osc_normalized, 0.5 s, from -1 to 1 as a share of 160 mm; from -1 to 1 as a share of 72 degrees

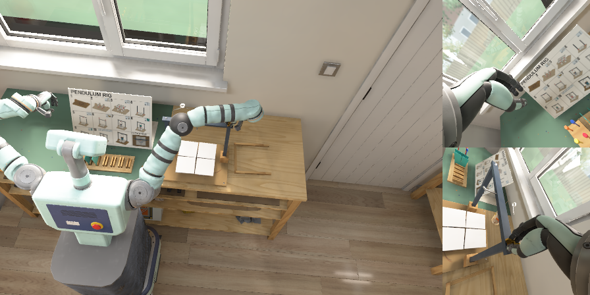R 446 -549 344, 1 0 -100, 69 72 1, 7, tips 13 30 104, 19 50 104, 6 51 105. L 379 197 421, 17 0 -98, -98 0 -17, 15, tips 12 -25 104, 20 -53 105, 5 -53 105. Base. Camera -419 -492 1486, 54 -2 -84, 7 -99 7

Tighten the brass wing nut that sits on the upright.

[0.002, 0.007, 0.003, 0.000, 0.002, -0.818, 1.00, 0.001, -0.021, 0.008, 0.008, 0.026, 0.009, -0.002, 0.014, 0.002, 0.001, 0.007, -0.002, 0.000, 0.000, 0.000, 0.62, 0.000, 0.000, 0.000, 0.000, 0.000, 0.000, 0.000, 0.000, 0.000, 0.000, 0.000, 0.000]
